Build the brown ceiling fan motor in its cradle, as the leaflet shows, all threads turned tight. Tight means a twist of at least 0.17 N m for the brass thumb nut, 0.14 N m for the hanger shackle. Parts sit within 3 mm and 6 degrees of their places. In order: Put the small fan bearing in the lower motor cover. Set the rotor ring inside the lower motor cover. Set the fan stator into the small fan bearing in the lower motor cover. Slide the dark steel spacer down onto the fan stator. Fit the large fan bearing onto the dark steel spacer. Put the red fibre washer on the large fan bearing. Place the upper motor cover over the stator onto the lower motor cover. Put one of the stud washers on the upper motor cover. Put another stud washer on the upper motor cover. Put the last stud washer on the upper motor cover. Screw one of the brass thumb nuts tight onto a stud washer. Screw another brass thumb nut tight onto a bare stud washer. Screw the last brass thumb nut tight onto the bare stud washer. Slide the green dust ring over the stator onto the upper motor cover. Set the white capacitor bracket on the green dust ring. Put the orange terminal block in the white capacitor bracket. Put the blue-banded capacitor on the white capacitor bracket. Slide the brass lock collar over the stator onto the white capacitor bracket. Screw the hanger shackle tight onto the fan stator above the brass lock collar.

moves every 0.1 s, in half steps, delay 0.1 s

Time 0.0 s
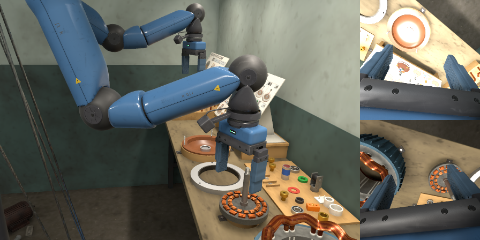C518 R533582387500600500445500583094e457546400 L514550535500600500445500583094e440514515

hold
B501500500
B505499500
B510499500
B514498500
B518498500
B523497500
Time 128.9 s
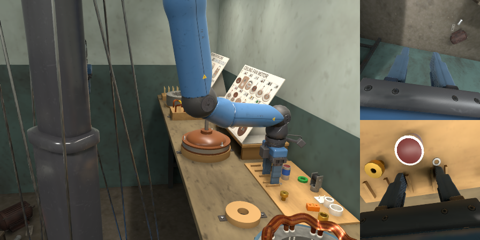C518 R583630471500600500515500401054e512550433 L389579572495597525402499481040e406551481

R498462498
R497444497
R497436497500500500477
R501450496500506500500
R503472495500514500500
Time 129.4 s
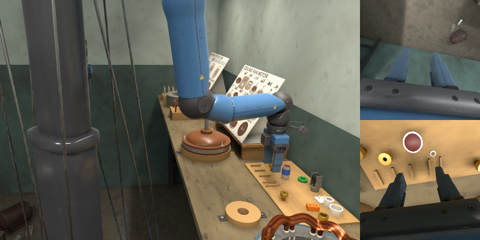C518 R583617471500600500514500401054e509550432 L389579572495597525402499481040e406551481

R503488495500530500500
R503496495500546500500
R505498495500560500500
R506498493502568500500
R506500493502572500500
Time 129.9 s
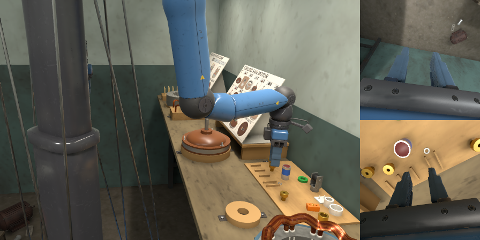C518 R584614471500600500473500404031e510550432 L389579572495597525402499481040e406551481

R506500493500574500500
R506502493500574500500
R506502491500574500500
R506502491500574500500
R506502493500572500500
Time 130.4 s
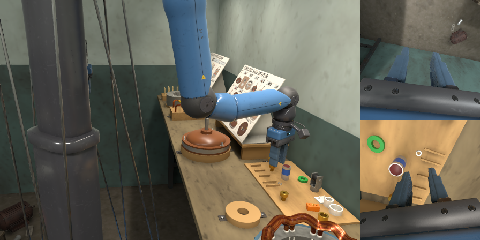C518 R586614469500600500417500445031e511550432 L389579572495597525402499481040e406551481

R506502493500572500500
R506500491500574500500
R506500491500574500500
R508502494500574500500
R508502494500574500500
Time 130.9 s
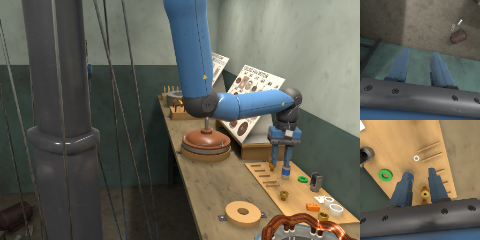C518 R588614468500600500401500512031e512550433 L389579572495597525402499481040e406551481

R506502493500572500500
R506502493500572500500
R506502493500572500500
R504504493500570500500
R503504495500562500500
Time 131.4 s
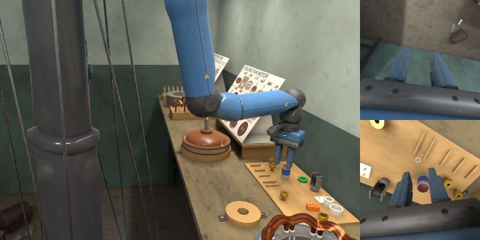C518 R590614466500600500432500573031e514549433 L389579572495597525402499481040e406551481

R503504495500546500500
R501508494500532500500
R501526496502518500500
R501542496
R501540496
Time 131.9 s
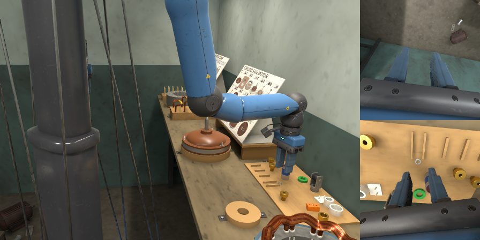C518 R591619466499600500460500592031e515549433 L389579572495597525402499481040e406551481

R500530498
R498518498
hold
hold
hold
hold
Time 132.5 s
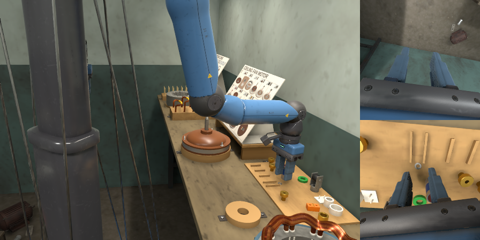C518 R592624466499600500460500592031e517549434 L389579572495597525402499481040e406551481

R499516496498500498500
R499530494
R499530496
R499524496
hold
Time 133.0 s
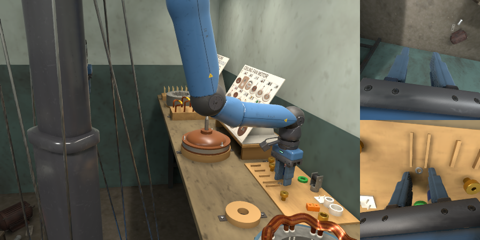C518 R592630465500600499460501592031e517549434 L389579572495597525402499481040e406551481

R498504498
R498504498500500500478
hold
hold
hold
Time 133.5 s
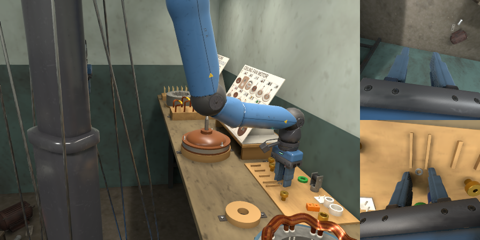C518 R592630465500600500460500592031e518549434 L389579572495597525402500481040e406551481

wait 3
R499504496500500500496
R499504496500500500504
hold
hold
R499484496
R497464497
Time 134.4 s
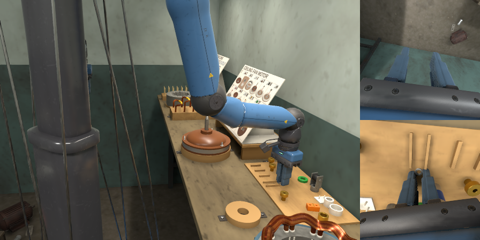C518 R592630465500600500460500592013e518549434 L389579572495597525402500481040e406551481

R490448506
R481442510500498500500
R479456512500494500500
R477478511500486500500
R474490517500472500500
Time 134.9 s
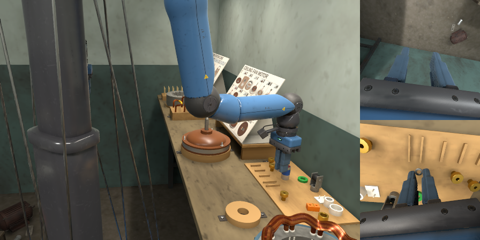C518 R588617468501600499457501590013e512550433 L389579572495597525402499481040e406551481

R464490524500458500500
R444490536500446502500
R427490549502438502500
R413488556502432500500
R406486562502428500500
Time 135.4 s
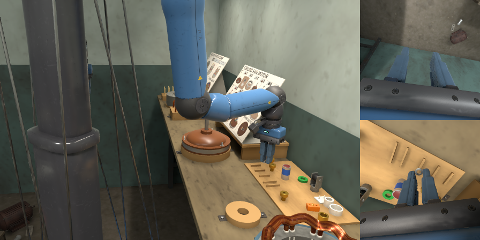C518 R576614477500600499424501565013e506551431 L389579572494597525402499481040e406551481

R405486564502424500500
R405486564500424500500
R405486564500424502500
R405486566502424502500
R405486566502424502500
